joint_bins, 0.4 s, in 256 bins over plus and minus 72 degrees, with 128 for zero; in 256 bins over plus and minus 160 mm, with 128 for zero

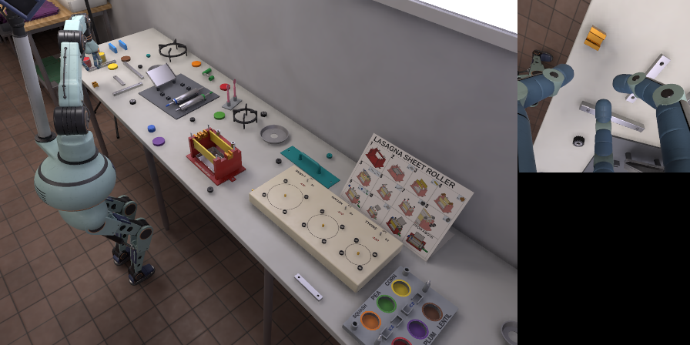R joints -58 49 50 -8 76 66, 351 553 133, 1 0 -100, 99 -13 1, 37, tips 0 -42 147, 17 10 147, -16 9 147. Torso joints 261. Base. Camera -457 -1509 1250, 52 51 -69, 70 -71 0

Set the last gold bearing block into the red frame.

128 128 128 128 128 128 68 128 128 128 128 128 128 128 128 128 128 126 143 128
